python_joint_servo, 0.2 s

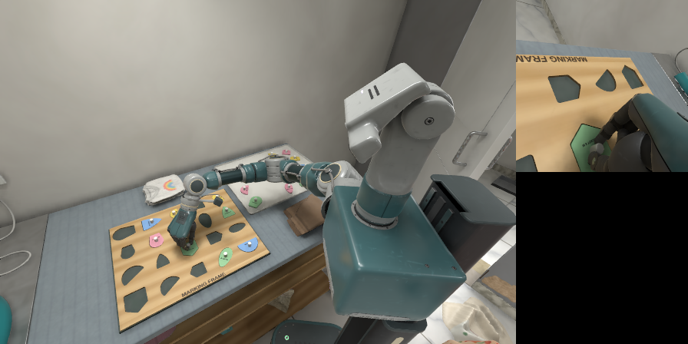R joints 44 52 -47 95 90 -67 -45, 526 -170 30, 1 1 -100, 30 95 1, 2, tips 15 34 124, 16 58 126, 7 44 64, -10 42 58, -22 42 52. Torso joints 650. Base. Camera 246 315 735, 6 -80 -60, -100 -9 2
arm.servo_j([0.775, 0.913, -0.827, 1.663, 1.567, -1.173, -0.792])
arm.gripper.move(0.002)
arm.move_thumb(0.015, 0.034, 0.124)
arm.move_index(0.016, 0.058, 0.126)
arm.move_middle(0.007, 0.044, 0.064)
arm.move_ring(-0.010, 0.042, 0.058)
arm.move_little(-0.022, 0.042, 0.052)
torso.move(0.650)
base.move(0.000, 0.000, 0.000)

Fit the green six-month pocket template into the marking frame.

arm.servo_j([0.774, 0.913, -0.826, 1.662, 1.568, -1.173, -0.793])
arm.gripper.move(0.006)
arm.move_thumb(0.015, 0.031, 0.124)
arm.move_index(0.015, 0.061, 0.126)
arm.move_middle(0.006, 0.044, 0.064)
arm.move_little(-0.021, 0.042, 0.052)
